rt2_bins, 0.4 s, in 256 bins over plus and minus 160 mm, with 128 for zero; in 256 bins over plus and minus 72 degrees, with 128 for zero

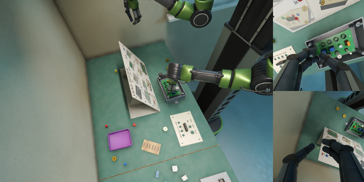R 334 -429 347, 0 0 -100, -35 94 0, 18, tips 0 -18 146, 12 17 146, -12 17 146. L 268 -32 98, 6 7 -100, -60 -80 -9, 1, tips 0 9 145, 12 -13 147, -12 -5 145. Base. Camera 592 390 926, -13 -51 -85, -92 38 -9

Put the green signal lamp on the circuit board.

0 128 128 128 128 128 128 219 128 128 128 128 128 128 128 128 128 127 125 112 128 128 128 255 128 128 128 128 128 128 128 128 128 128 128 128
